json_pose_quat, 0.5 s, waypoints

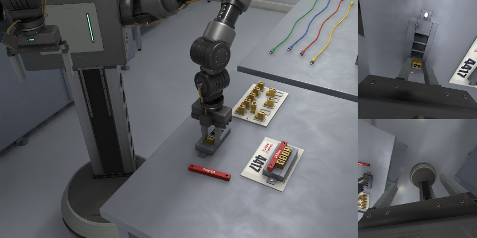R 457 17 318, 0 0 -100, 0 -100 0, 110. L 422 438 39, 0 0 -100, 57 82 0, 31. Camera 1260 333 779, -79 1 -62, 5 100 -5
{"right": {"position": [0.457, 0.017, 0.318], "rotation": [0.000, 1.000, 0.000, 0.000], "gripper": 0.110}, "left": {"position": [0.422, 0.438, 0.039], "rotation": [0.000, 0.301, 0.954, -0.002], "gripper": 0.031}}

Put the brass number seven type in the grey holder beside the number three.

{"right": {"position": [0.456, 0.017, 0.318]}, "left": {"position": [0.375, 0.474, 0.085]}}
